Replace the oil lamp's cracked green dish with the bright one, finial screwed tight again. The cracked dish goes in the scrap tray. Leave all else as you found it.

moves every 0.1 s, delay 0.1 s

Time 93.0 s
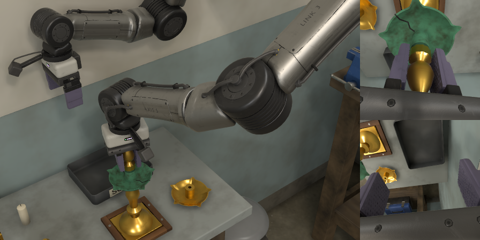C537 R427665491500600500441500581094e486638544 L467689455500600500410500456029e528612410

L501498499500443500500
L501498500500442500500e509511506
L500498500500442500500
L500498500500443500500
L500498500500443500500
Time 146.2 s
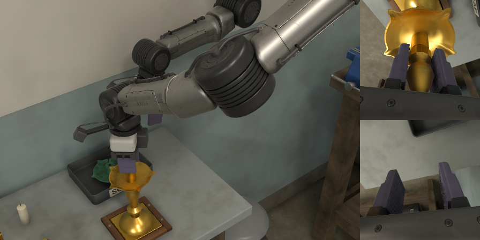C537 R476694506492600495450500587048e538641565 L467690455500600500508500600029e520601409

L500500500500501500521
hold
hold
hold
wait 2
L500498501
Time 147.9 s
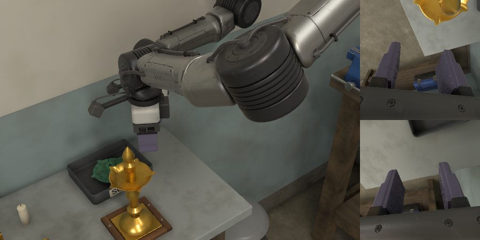C537 R476694506492600495450500587048e538641565 L482664445500600500489500599050e526586386

L514497491500494500500
hold
L500500500
hold
hold
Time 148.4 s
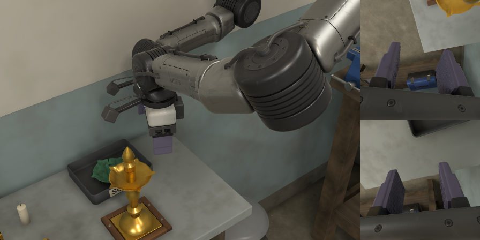C537 R476694506492600495450500587048e538641565 L487662441500600500481500598050e532585380

hold
hold
hold
hold
hold
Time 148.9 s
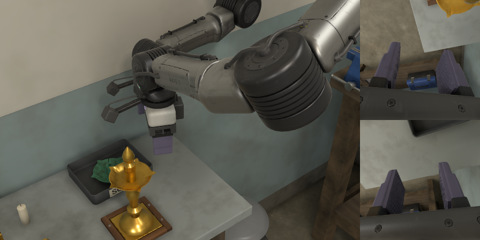C537 R476694506492600495450500587048e538641565 L487662441500600500481500598050e532585380

hold
hold
hold
hold
hold
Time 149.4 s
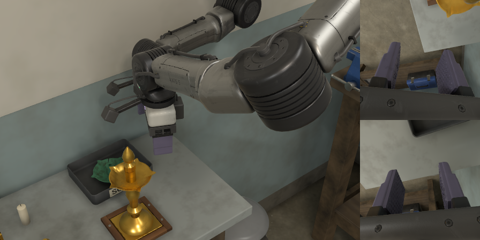C537 R476694506492600495450500587048e538641565 L487662441500600500481500598050e532585380

done
